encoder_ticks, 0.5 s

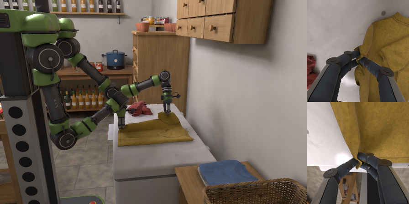R joints -32 -1 118 40 -86 130, 382 73 895, 0 16 -99, 1 -99 -16, 0, tips 0 -6 145, 12 7 146, -12 8 146. L joints -6 37 75 32 -103 104, 682 126 947, 6 14 -99, 1 -99 -14, 0, tips 0 9 145, 12 -4 147, -12 -3 147. Torso joints 617. Base. Camera 389 -1193 1484, 14 94 -32, 99 -15 1
1681,2035,3391,2501,1065,3530,0,0,-6,145,12,7,146,-12,8,146,1985,2472,2903,2414,874,3236,0,0,9,145,12,-4,147,-12,-3,147,617,0,0,2048

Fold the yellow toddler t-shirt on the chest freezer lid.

1768,1992,3425,2616,1071,3466,0,0,21,127,12,-15,135,-12,-14,135,1885,2502,2910,2314,880,3294,0,0,-19,128,12,17,135,-12,20,134,617,0,0,2048
